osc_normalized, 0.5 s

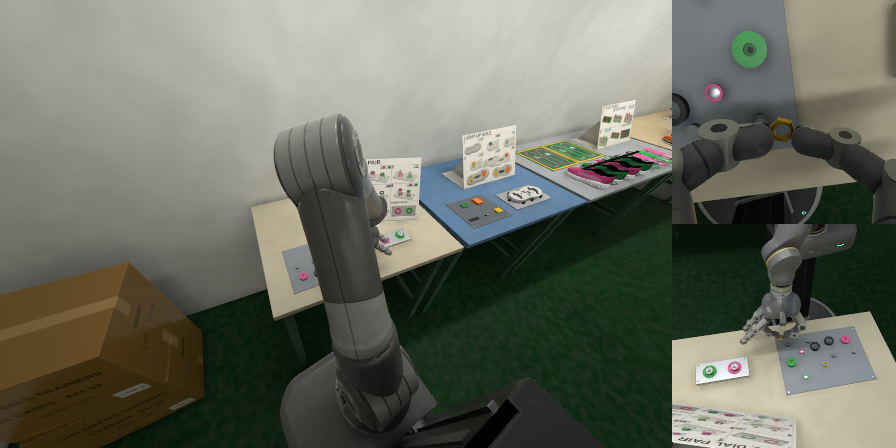R 451 -255 73, 19 -7 -98, -34 -94 0, 12, tips 0 -20 158, 30 119 162, 0 15 161, -30 119 162. Camera 10 115 777, 62 -37 -70, -52 -86 0

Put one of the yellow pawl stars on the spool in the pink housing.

[0.090, -0.603, 0.146, -0.121, -0.311, -0.052, 1.00, 0.000, 0.000, 0.000, 0.000, 0.000, -0.008, 0.000, 0.000, 0.000, 0.000, 0.000, -0.008]
